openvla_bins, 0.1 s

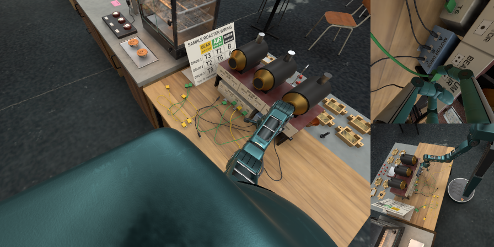R 430 17 798, 51 7 86, 64 -70 -32, 31, tips 0 29 106, 18 10 151, -18 10 151. Base. Head 61 60. Camera 852, 0 -50 -87

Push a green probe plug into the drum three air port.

131 126 129 128 128 128 28 128 128 128 128 128 128 128 128 128 128 128 128 128 128
